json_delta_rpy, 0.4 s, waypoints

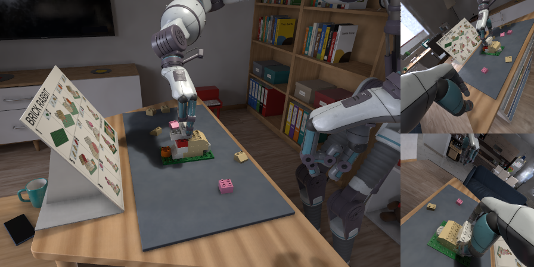R 664 -47 115, 0 2 -100, 7 100 2, 37, tips 21 19 153, 21 96 154, 9 56 79. L 509 347 179, 0 0 -100, -85 53 0, 4, tips 22 -40 153, 24 -75 155, 9 -54 93. Camera 864 662 471, -29 -84 -47, -95 32 1

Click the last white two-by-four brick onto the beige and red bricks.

{"right": {"position": {"x": 1.2, "y": -1.0, "z": -12.6}, "rotation": {"roll": -0.4, "pitch": 0.0, "yaw": 0.1}, "grip": 0.17, "thumb": {"thumb_x": 2.2, "thumb_y": 31.2, "thumb_z": -6.3}, "index": {"index_x": 4.4, "index_y": -30.3, "index_z": -6.2}, "middle": {"middle_x": 0.0, "middle_y": 0.0, "middle_z": -0.1}}, "left": {"position": {"x": 1.7, "y": -0.9, "z": -0.7}, "rotation": {"roll": 0.1, "pitch": 0.2, "yaw": -0.1}, "thumb": {"thumb_x": -0.7, "thumb_y": -0.3, "thumb_z": 0.1}, "index": {"index_x": -0.1, "index_y": -0.2, "index_z": 0.2}, "middle": {"middle_x": 0.0, "middle_y": 0.0, "middle_z": 0.1}}}
